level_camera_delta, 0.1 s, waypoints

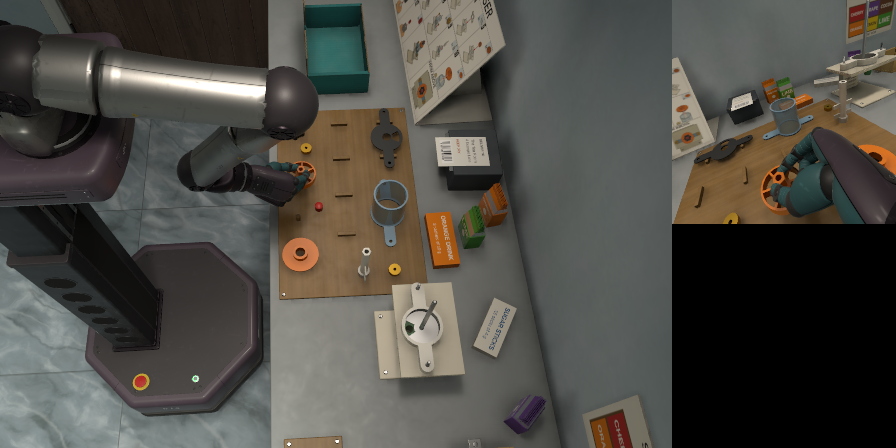R -62 1082 651, 44 64 63, 82 -1 -57, 4, tips 15 32 124, 16 58 126, 7 45 63, -10 42 56, -22 42 51. Base. Camera 1163, 1 90 44, 100 -1 0

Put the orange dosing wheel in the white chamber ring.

R567413397500523500496t501514496i503485495m500499501r500501500l501499501 B500500500
